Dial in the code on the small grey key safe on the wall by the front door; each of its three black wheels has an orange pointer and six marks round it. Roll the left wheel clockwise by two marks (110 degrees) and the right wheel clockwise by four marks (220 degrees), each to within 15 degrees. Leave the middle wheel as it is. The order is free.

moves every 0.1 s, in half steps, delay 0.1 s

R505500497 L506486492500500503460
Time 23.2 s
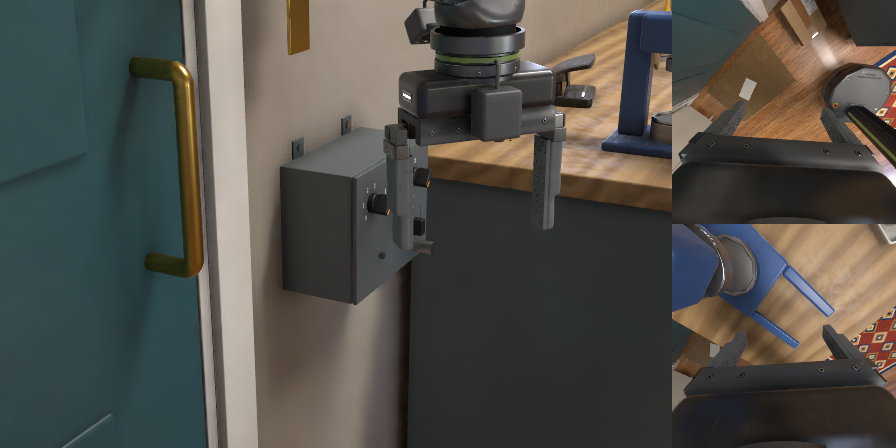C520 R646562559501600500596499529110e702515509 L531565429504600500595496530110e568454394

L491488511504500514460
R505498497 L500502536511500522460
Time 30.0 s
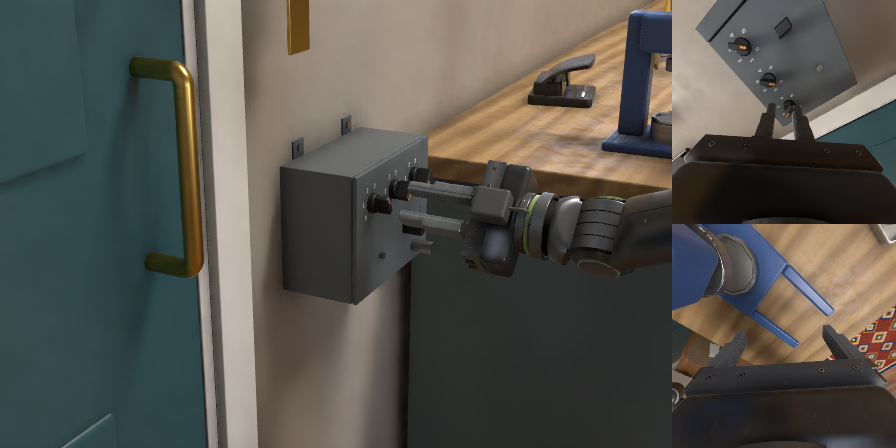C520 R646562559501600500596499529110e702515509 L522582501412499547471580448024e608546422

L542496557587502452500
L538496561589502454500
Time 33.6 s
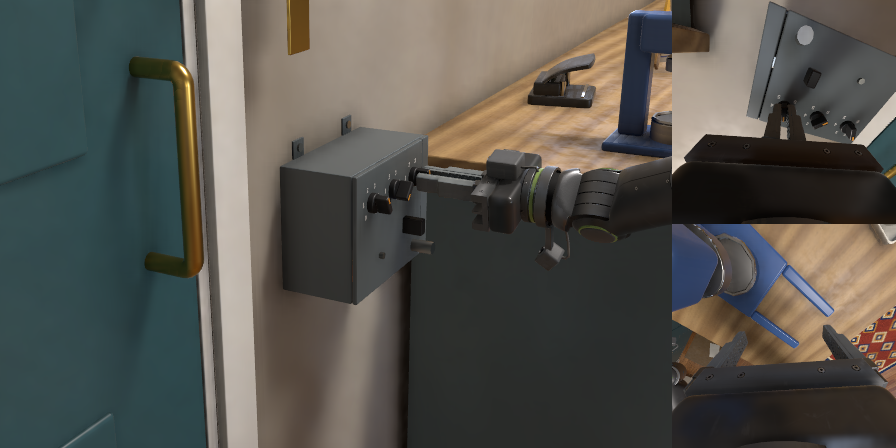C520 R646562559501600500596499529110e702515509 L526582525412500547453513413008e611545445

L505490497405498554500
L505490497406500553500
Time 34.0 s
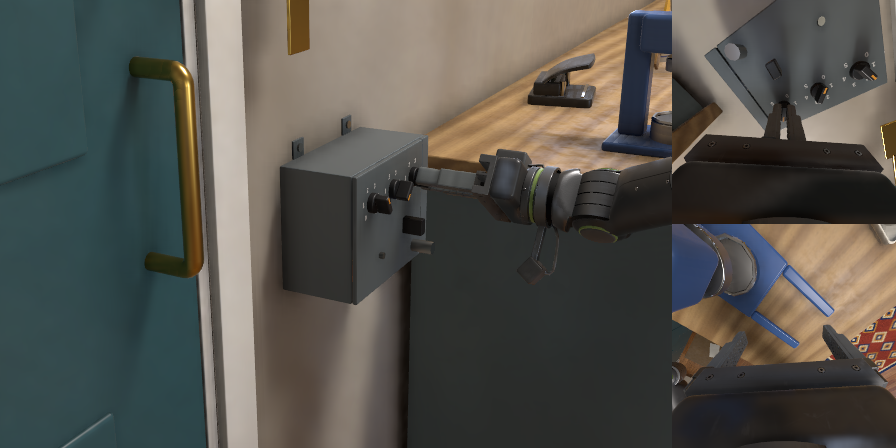C520 R646562559501600500596499529110e702515508 L526582525412500547464436432008e611546445

L505492497421500544500
L504492498438500535516
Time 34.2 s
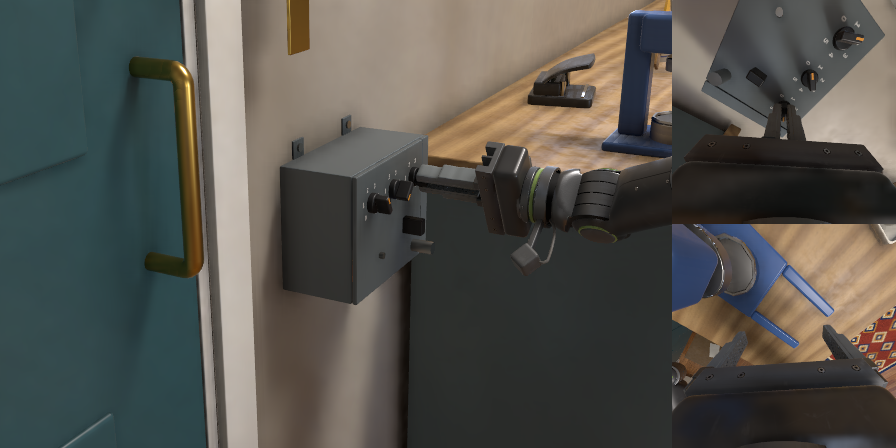C520 R646562559501600500596499529110e702515509 L526582525412500547479411460008e611545445

L504492498465500521500
L504492498488500508500
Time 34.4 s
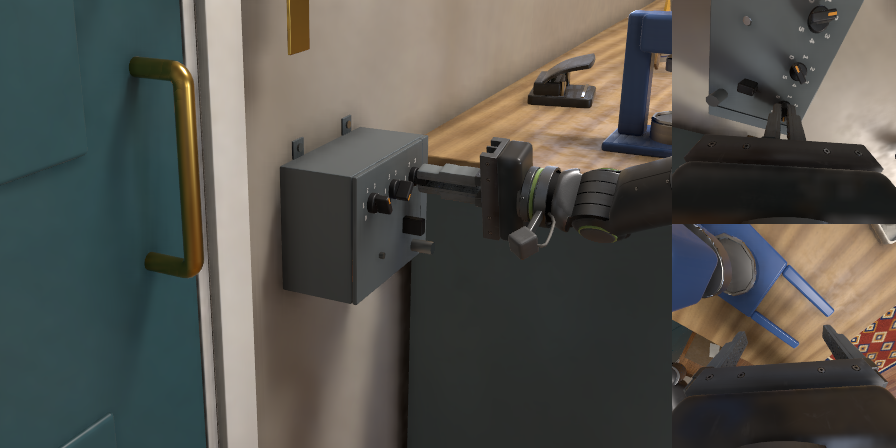C520 R646562559501600500596499529110e702515509 L526582525412500547491402483008e611545445

hold
hold
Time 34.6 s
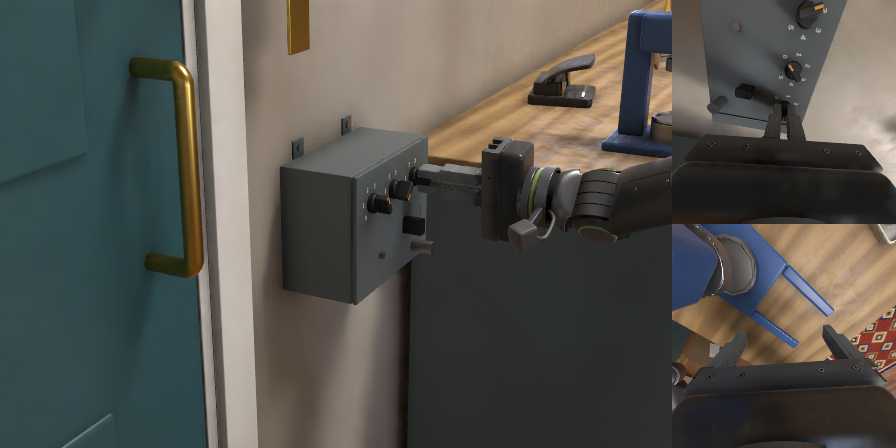C520 R646562559501600500596499529110e702515509 L526582525412500547495401489008e611545445

hold
L508496496
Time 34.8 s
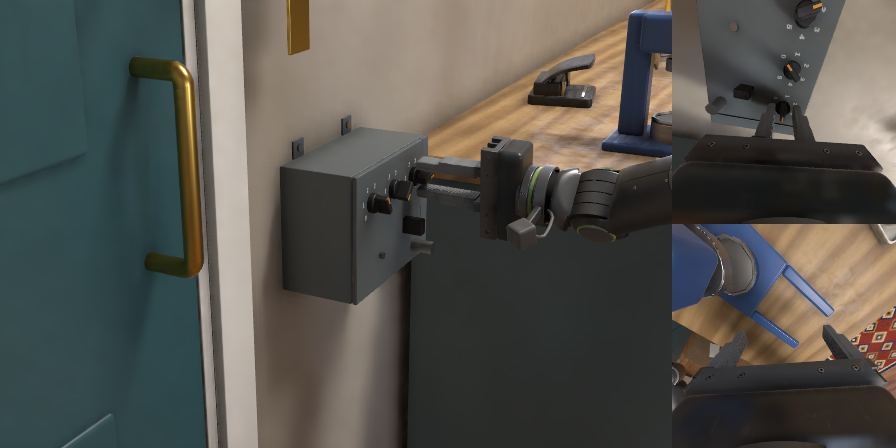C520 R646562559501600500596499529110e702515509 L526582525412499547495401489024e611545445

hold
hold
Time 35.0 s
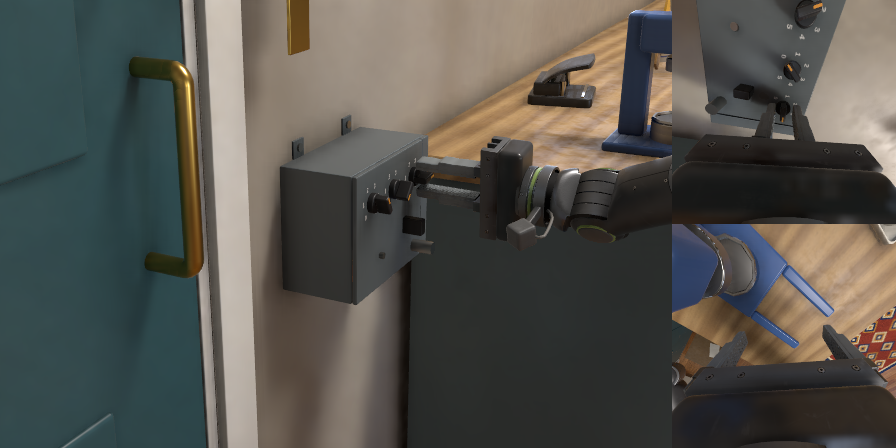C520 R646562559501600500596499529110e702515509 L526582525412499547495401488024e611545445

hold
hold
L520494491
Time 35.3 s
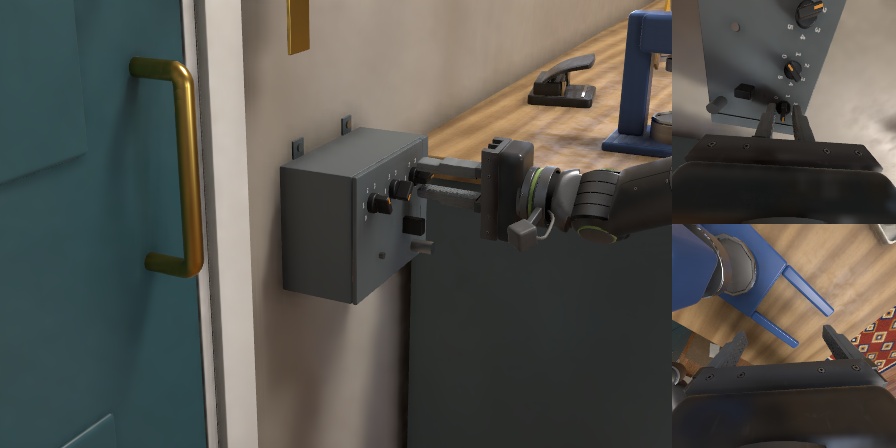C520 R646562559501600500596499529110e702515509 L526582525412499547495401488024e611545445

L535494482
L551498472
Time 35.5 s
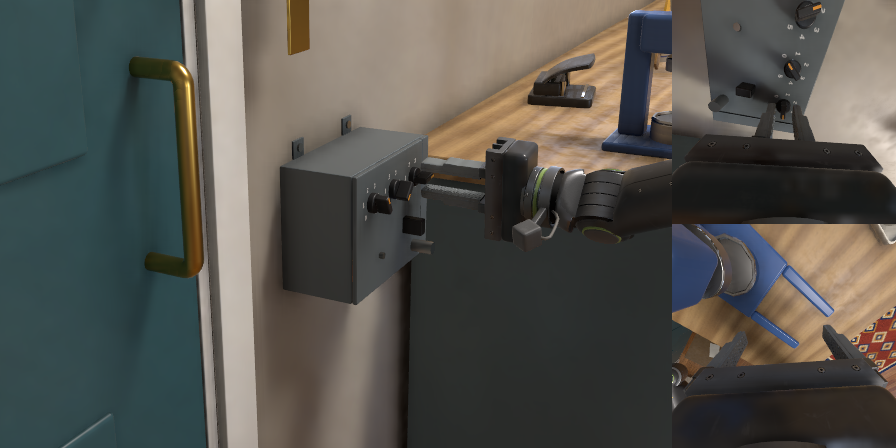C520 R646562559501600500596499529110e702515509 L528582524412499547495401488024e612546444

L562498468500500500540
L570498464499500502540
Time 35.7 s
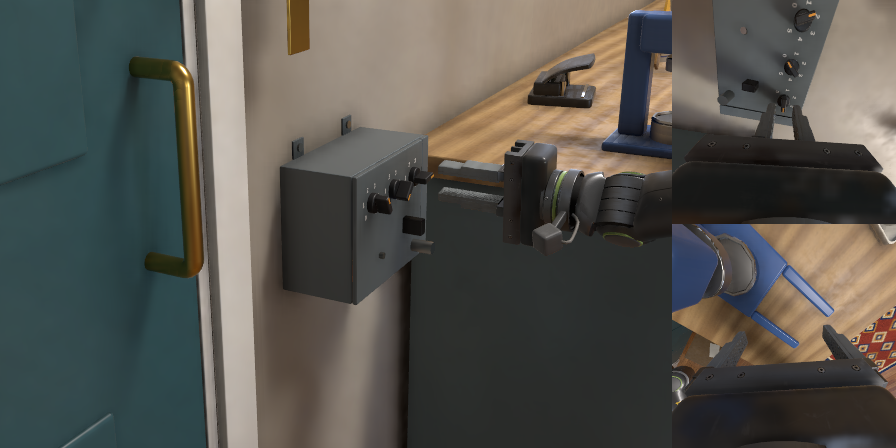C520 R646562559501600500596499529110e702515509 L534582521412499547494401488024e615548439

L569498466499500502540
L557500471500500500540
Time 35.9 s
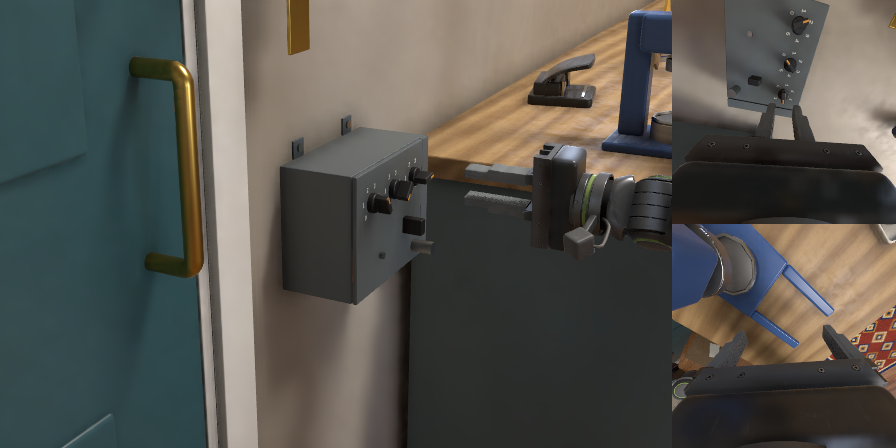C520 R646562559501600500596499529110e702515509 L541582517412500547495401489024e620551433

L542500480502500501540
L524500489502500501528
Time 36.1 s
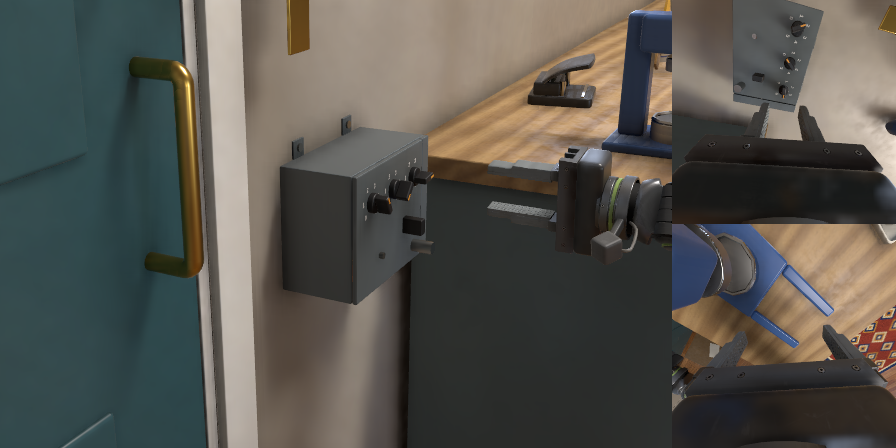C520 R646562559501600500596499529110e702515509 L547582514412500547494401489049e625553428

hold
hold
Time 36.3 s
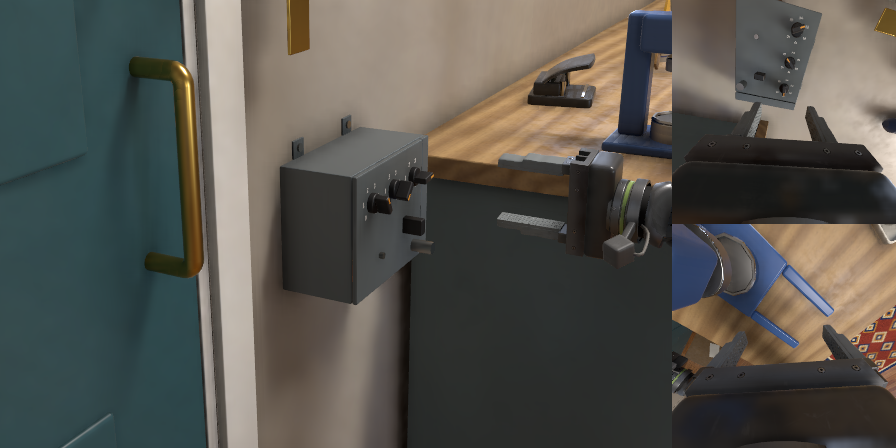C520 R646562559501600500596499529110e702515509 L548582514412499547495401489069e627553426

hold
hold
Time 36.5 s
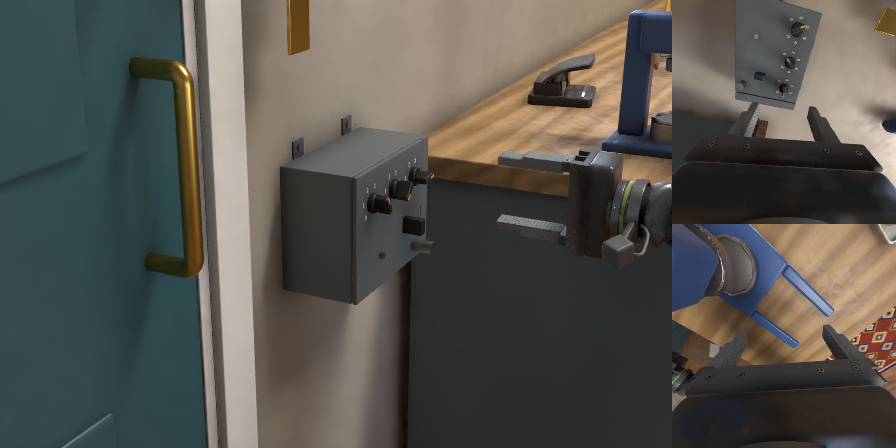C520 R646562559501600500596499529110e702515509 L548582514412499547495401489070e627553426

hold
L504498498
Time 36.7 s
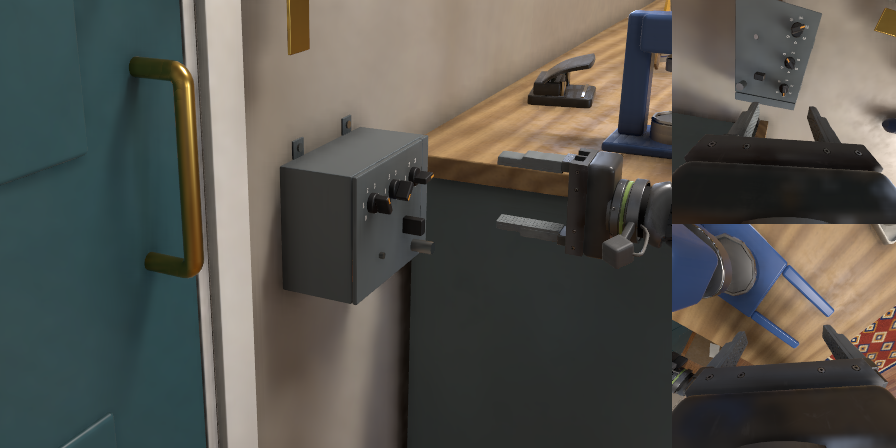C520 R646562559501600500596499529110e702515509 L548582514412499547495401489070e627553426

L504498498
L506498499
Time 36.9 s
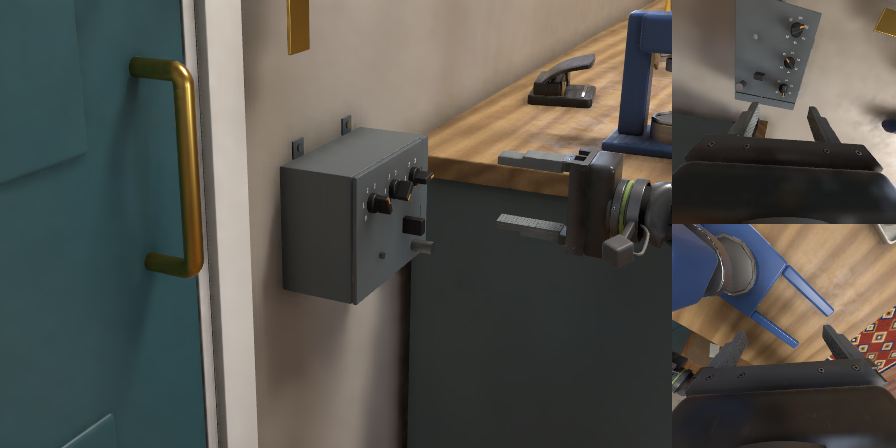C520 R646562559501600500596499529110e702515509 L548582514412499547495401488070e627553426

hold
hold
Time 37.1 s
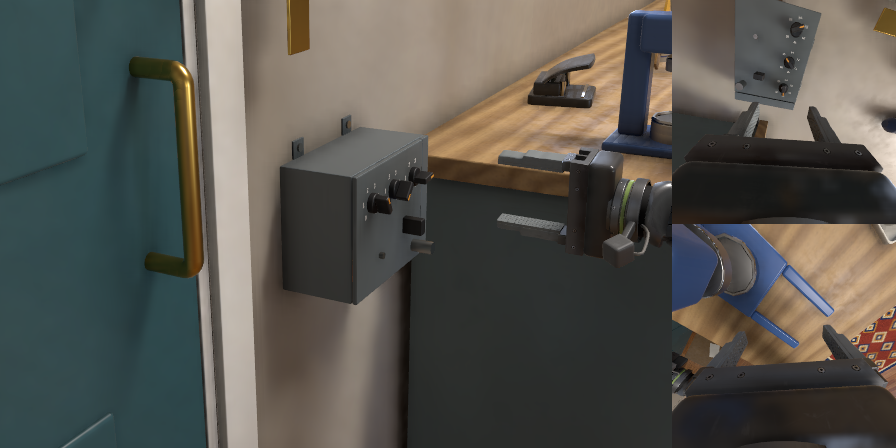C520 R646562559501600500596499529110e702515509 L548582514412499547495401488070e627553426

hold
hold
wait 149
done
